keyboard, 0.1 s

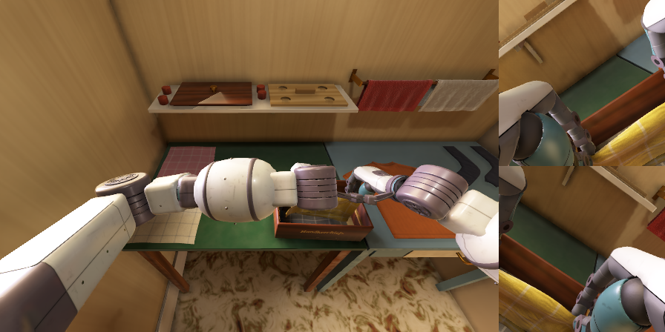R 340 519 364, 1 100 9, 2 -9 100, 0, tips 22 54 150, 30 70 153, 6 67 152. L 162 517 376, 0 100 10, -6 10 -99, 0, tips 22 -49 153, 33 -63 155, 6 -59 154. Base. Head 0 46. Camera 683, 0 72 70, 100 0 0

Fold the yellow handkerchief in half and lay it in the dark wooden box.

R> r3 s5 L> r2 s5
